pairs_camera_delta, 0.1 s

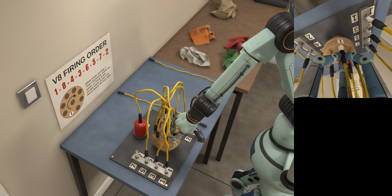R 122 160 1189, -38 55 75, -92 -12 -38, 10, tips 0 -13 146, 11 7 146, -10 6 145. Base. Camera 1904, 1 -73 -69

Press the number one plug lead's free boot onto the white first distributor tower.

position x=+0 y=+1 z=+1 rotation rx=+0.0 ry=-0.1 rz=+0.0 grip=-10 thumb thumb_x=+0 thumb_y=-6 thumb_z=-3 index index_x=+1 index_y=+0 index_z=-4 middle middle_x=-3 middle_y=+2 middle_z=-3 | base forward=+0 left=+0 turn_left=+0.0
